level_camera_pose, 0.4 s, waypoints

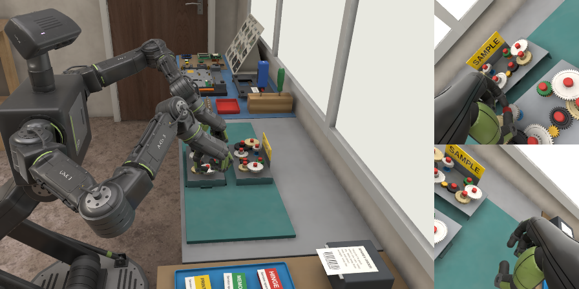R -2 589 885, -1 100 0, 99 1 10, 13, tips 17 27 106, 17 67 108, 6 43 74, -10 40 66, -22 39 59. L -1 642 1120, -1 100 0, -100 -1 8, 2, tips 18 -34 106, 19 -57 108, 6 -45 63, -10 -42 56, -22 -41 51. Base. Camera 715, 1 49 87, 100 -2 0
R500647471499600500599501510013t500500500i500500500m500500500r500500500l500500500 L500661530499600500400499508002t500500500i500500500m500500500r500500500l500500500 B500500500

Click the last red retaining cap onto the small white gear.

Rm500501499 L500662530499600500400499508000t500494498i501506497r500501501
